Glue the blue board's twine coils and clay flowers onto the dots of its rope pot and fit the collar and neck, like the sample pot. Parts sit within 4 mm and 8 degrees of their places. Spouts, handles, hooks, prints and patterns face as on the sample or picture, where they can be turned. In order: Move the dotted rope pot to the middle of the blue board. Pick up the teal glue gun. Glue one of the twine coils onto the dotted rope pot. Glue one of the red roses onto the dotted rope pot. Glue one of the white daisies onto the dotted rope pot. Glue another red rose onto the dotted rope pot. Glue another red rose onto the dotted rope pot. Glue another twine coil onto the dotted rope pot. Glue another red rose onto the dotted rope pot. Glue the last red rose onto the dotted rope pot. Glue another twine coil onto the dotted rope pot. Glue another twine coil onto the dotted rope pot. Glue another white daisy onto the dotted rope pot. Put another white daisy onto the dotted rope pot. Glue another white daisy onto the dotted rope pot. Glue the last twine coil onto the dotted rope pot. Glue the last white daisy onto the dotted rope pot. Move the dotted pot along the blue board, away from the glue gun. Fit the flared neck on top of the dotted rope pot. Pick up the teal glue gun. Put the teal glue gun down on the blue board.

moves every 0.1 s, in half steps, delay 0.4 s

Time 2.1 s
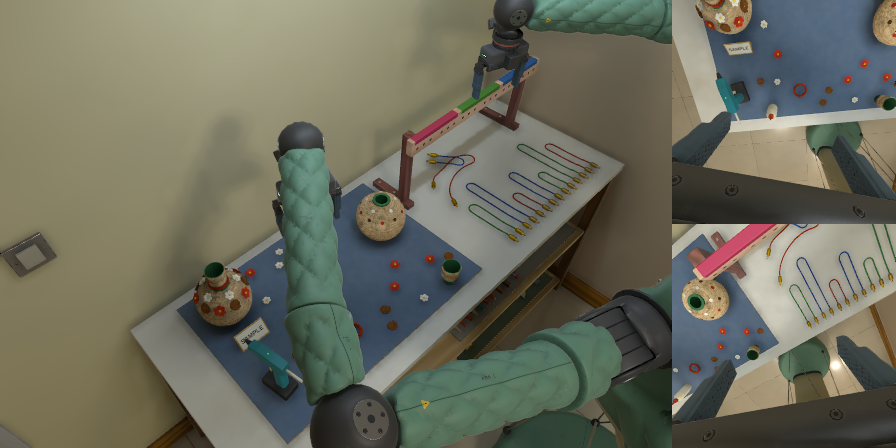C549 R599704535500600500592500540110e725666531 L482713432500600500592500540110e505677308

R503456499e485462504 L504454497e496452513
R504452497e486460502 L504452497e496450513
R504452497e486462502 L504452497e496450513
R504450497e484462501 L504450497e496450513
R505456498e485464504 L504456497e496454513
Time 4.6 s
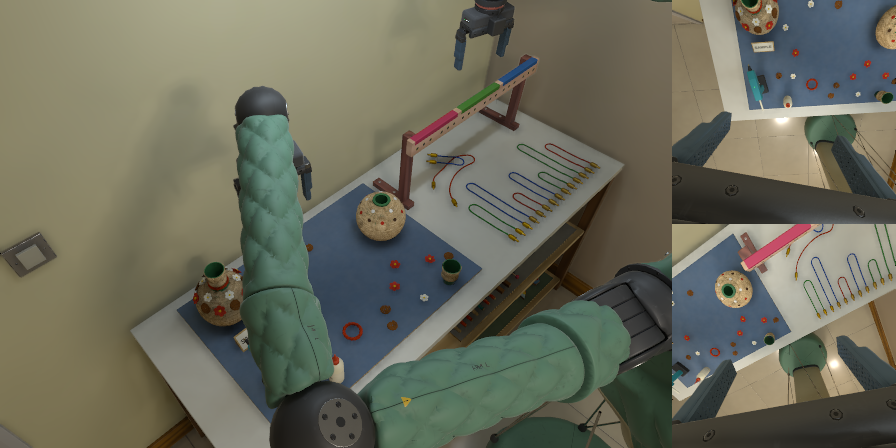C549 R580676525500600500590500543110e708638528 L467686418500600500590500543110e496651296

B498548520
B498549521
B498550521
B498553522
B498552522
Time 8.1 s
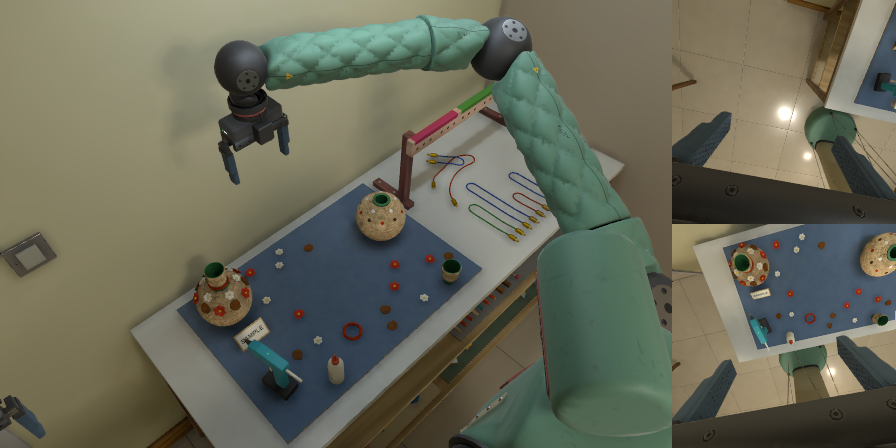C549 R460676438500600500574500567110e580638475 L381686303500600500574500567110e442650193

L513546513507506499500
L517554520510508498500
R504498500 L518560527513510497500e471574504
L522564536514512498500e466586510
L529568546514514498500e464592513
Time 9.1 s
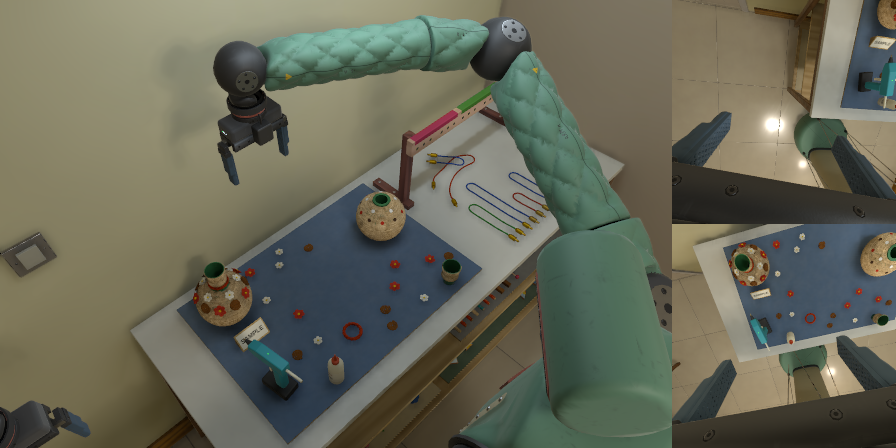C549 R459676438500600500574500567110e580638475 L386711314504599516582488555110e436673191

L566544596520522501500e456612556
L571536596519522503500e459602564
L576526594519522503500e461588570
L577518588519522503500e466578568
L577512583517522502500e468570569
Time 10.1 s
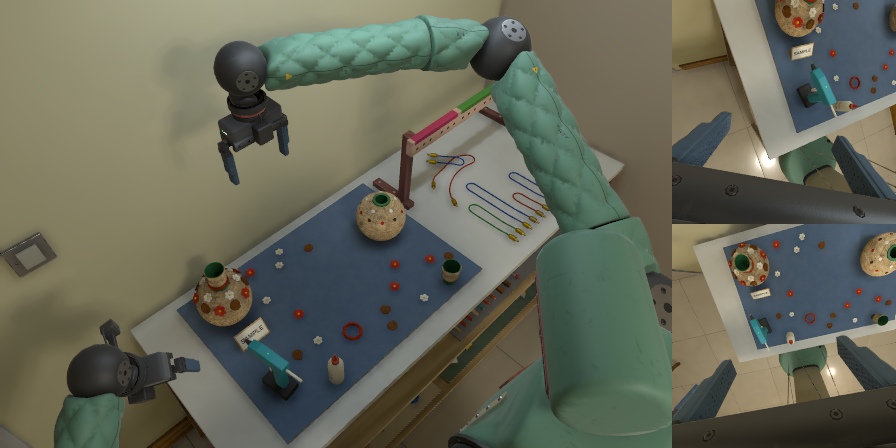C549 R460676438500600500574500567110e580638475 L417733358513590542596478517110e419715212

L539496529508510502500e489524535
L528494521
L515494510
L508496502
hold
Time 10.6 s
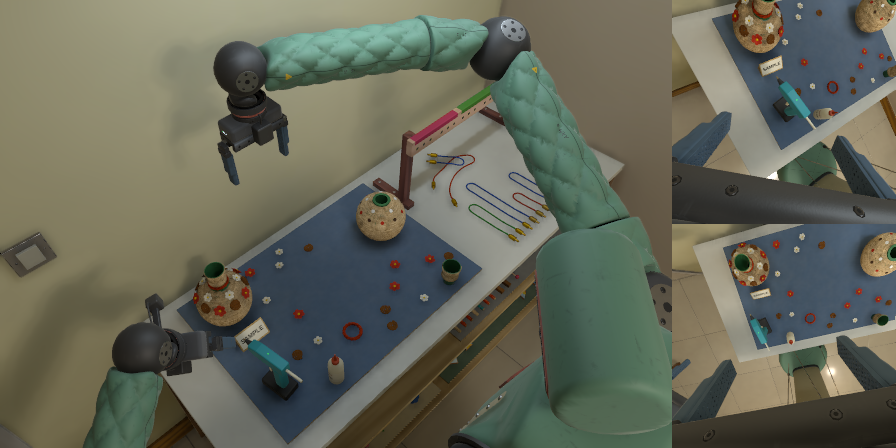C549 R459676438500600500574500567110e580638475 L431734372517586549598479502110e414724225

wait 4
L504494500
L507494499
hold
hold
L503496499
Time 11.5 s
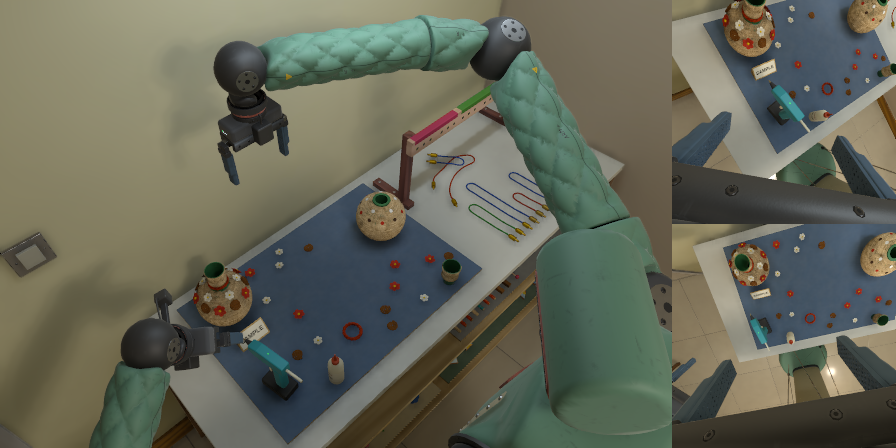C549 R459676438500600500574500567110e580638475 L433734374519585550598479500110e413726227

R504496500500500500460 L503496499500502500468
R510504507500500500460 L506506501504504502500
R517516515500500500460 L510522503506506501500
R529532530500500500460 L515544505511512501500
R539544542500502500460 L519562507515518501500
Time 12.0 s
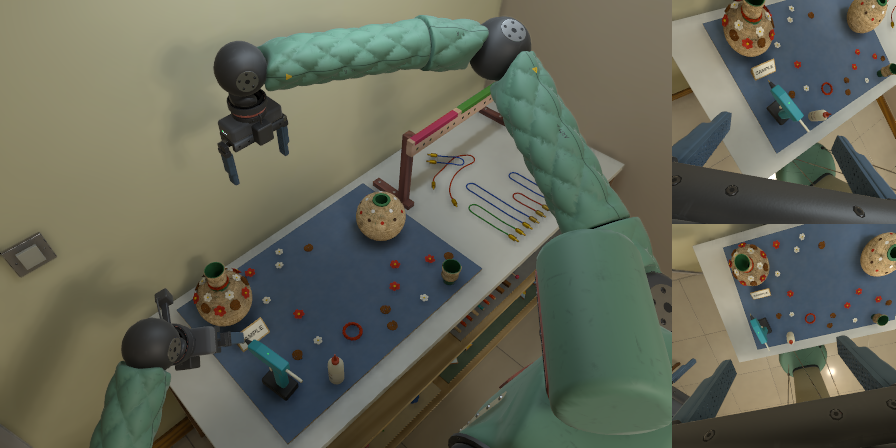C549 R460676438500600500574500567110e580638475 L434733374519585550598479500110e413725227

R546556555500502500460 L521582506521522502500
R552564562500502500464e542544532 L521592506524524501500
R556572566e551544532 L523600507527526500500
R556570566e550544530 L522600509526526502500
R556572566 L521602511526526502500
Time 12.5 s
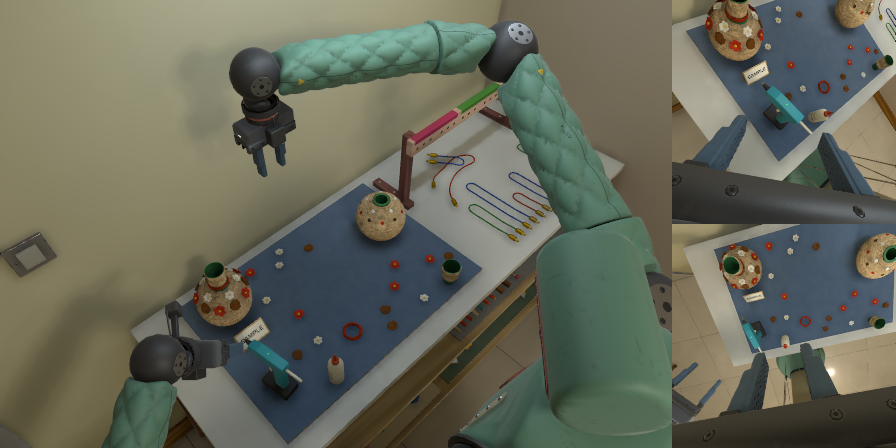C549 R465684445501600500575500566025e585642479 L437744375524580555597480487078e415727223

R554570565500502500500 L521598511524526501500
R555570564 L521600513524528501500
R556570566e550546521 L524600514524528501500
R555568564e547542517 L527590518524524501500
R555570564500502500500e546544516 L528582521522522500500
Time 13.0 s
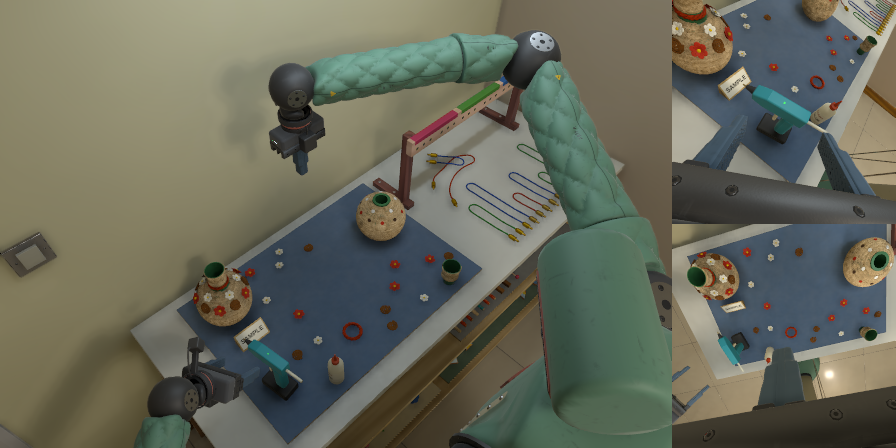C549 R478703462501600500575500566000e601653487 L441770378537567565591487462078e421734216

R557572564e548548515 L527564522517520502500
R556570566e547546513 L523544521513514502500
R554572565502502501500e542544510 L517522515508508502500
R554572565e538542508
R554570563e537544507
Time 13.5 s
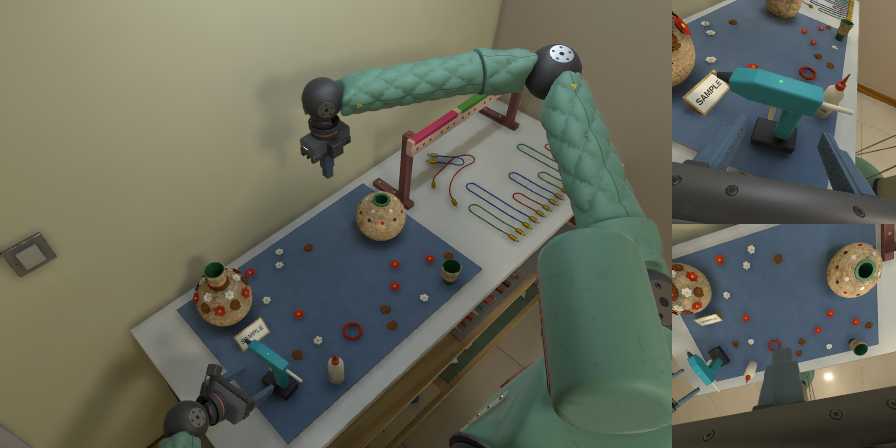C549 R492721478501600500576500565000e617664493 L447794382552553567580497440078e428753219

R555574564500502500500e538542505 L501496498500500500500
R554574563
R554572563
R554574563
R552576562500502500500 L503498499
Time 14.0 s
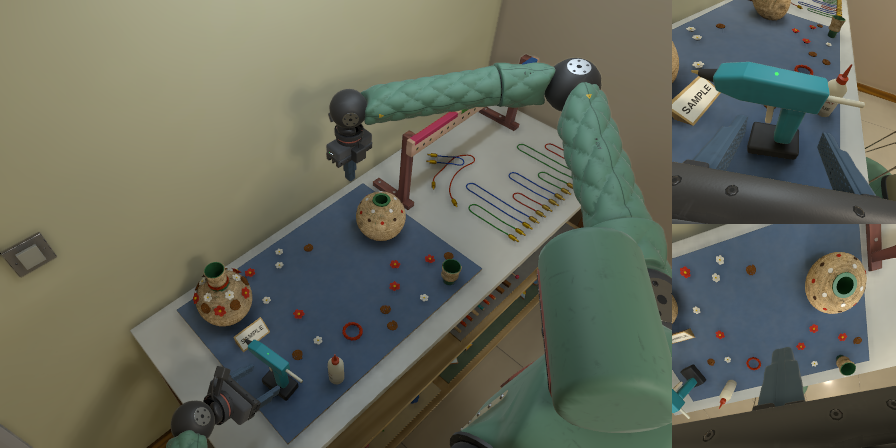C549 R505741495500600500577500564000e631674495 L450799385555550567577500436078e430760222

R553576560
R551578559e515534501
R546574552e513530500
R539572547502502501500e506532501
R529562535e502530501
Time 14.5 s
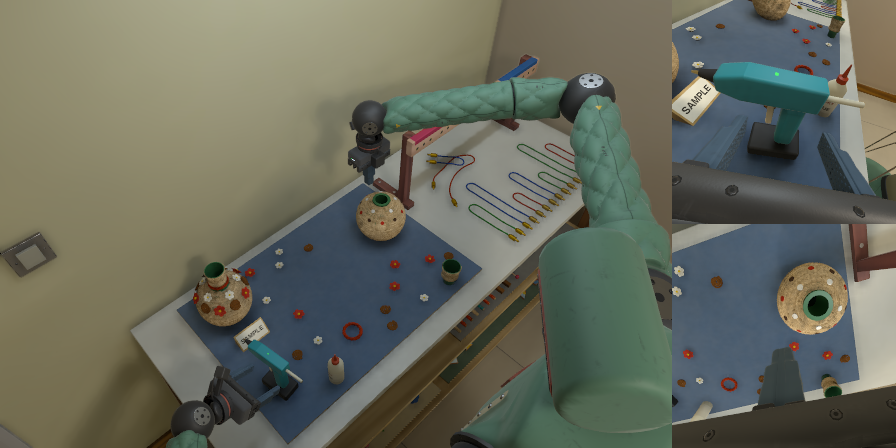C549 R518761511500600500578500563000e642684495 L450799385555550567577500436078e430761222

R519548521e487522503
R509528509 Le497506510
hold
hold
hold
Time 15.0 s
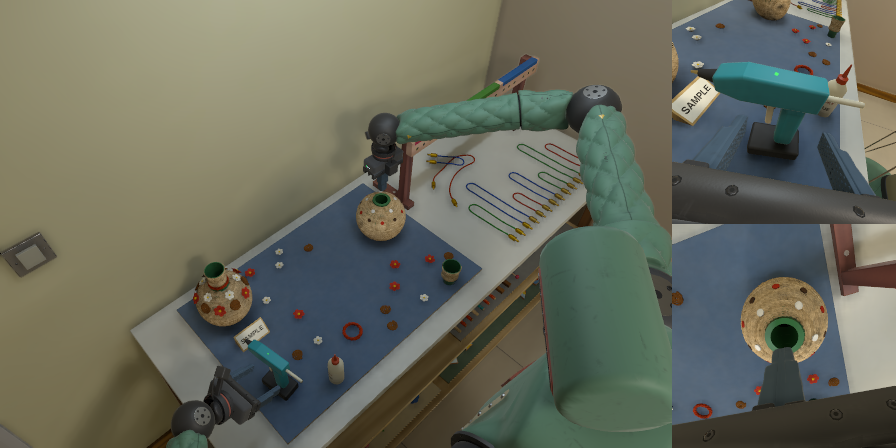C549 R528779524500600500579500562000e648692495 L450799385555550567577500436078e430760222

hold
hold
hold
R502496496 L499498497
R502494496
hold
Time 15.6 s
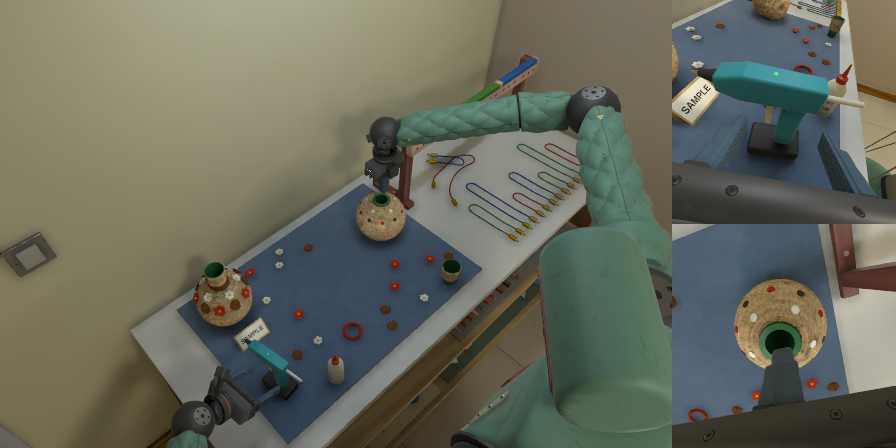C549 R528782524500600500579500562000e648692495 L450799385555550567577500436078e430760222

R503496499
hold
R501502498
R497512496
R496522496
R496528498
R500526500
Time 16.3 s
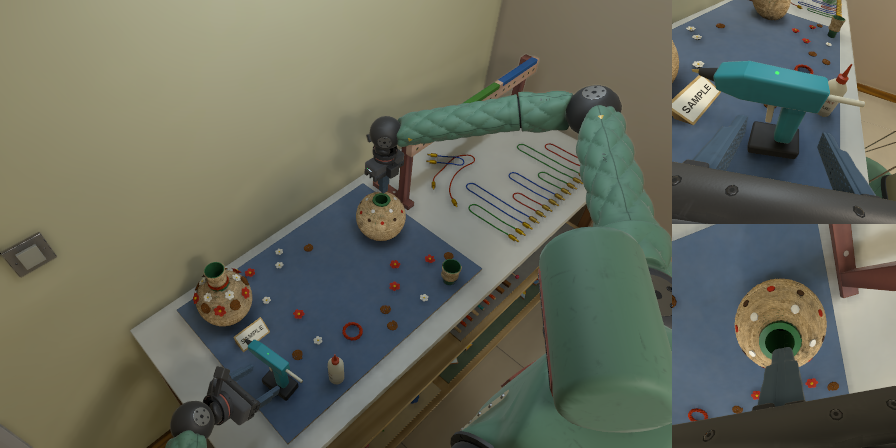C549 R529781524500600500579500562000e648692495 L450799385555550567577500436078e430760222

R503524499
R504520497
R503518499
R503516499
R501514498
